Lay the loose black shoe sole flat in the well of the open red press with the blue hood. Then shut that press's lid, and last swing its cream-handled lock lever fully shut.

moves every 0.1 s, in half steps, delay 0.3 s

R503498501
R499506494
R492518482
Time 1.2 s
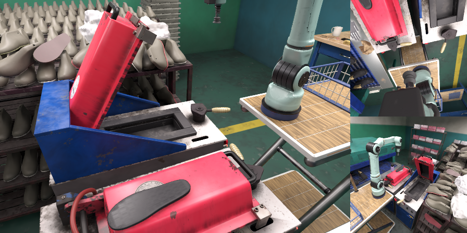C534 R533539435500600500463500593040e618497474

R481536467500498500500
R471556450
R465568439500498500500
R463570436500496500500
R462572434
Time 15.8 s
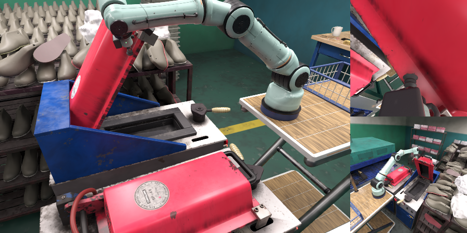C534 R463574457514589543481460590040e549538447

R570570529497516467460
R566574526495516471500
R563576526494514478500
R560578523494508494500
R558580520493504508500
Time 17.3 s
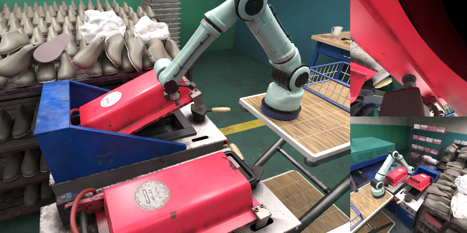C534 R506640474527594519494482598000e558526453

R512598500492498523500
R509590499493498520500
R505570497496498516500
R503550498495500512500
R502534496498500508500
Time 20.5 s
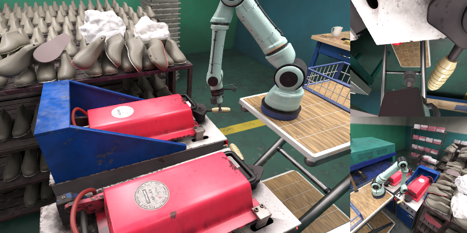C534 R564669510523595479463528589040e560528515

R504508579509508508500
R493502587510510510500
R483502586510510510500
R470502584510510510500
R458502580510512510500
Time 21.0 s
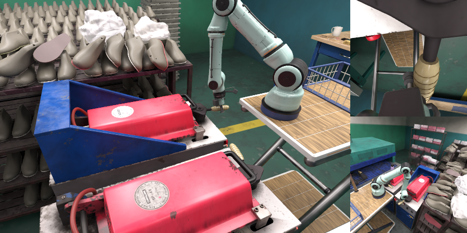C534 R569679526521596480464526589040e558538527

R445502573510512510500
R440504567510512510500
R432504558509510511500
R422502545509510511500
R418502534505510509500
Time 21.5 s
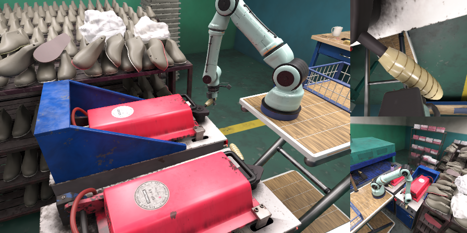C534 R560680548511599489471514595040e562539534

R415502517503506505500
R420500505502502503500
R432500495
R475498496
R504494500
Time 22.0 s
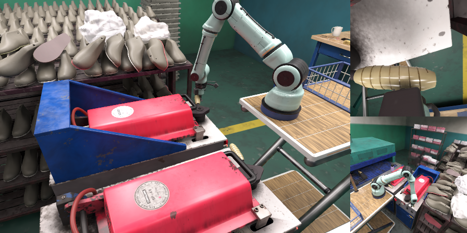C534 R539681559503600495478506597040e558544534

R528480500
R547462501
R537434500
R522414501
R515408503
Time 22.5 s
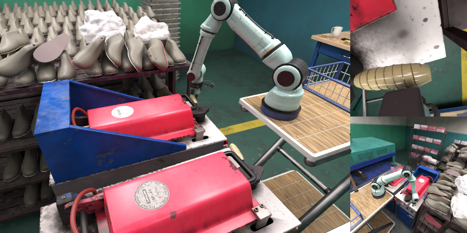C534 R536680559502600495478505597040e558543534

R514414504
R508434502
R505456501
R504478500
R502492499
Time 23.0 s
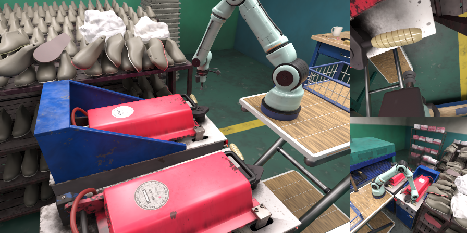C534 R543659560502600495478505597040e572527529

hold
hold
hold
hold
R503498498
R502498496
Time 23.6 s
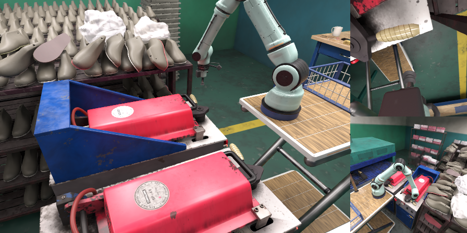C534 R543653561502600495478506597040e575523527

hold
hold
hold
hold
hold
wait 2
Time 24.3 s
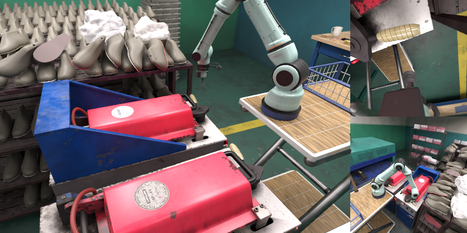C534 R543653560502600495478506597040e575523527

hold
hold
hold
hold
hold
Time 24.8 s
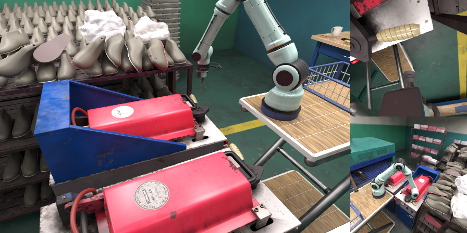C534 R543653560502600495478506597040e575523527

done
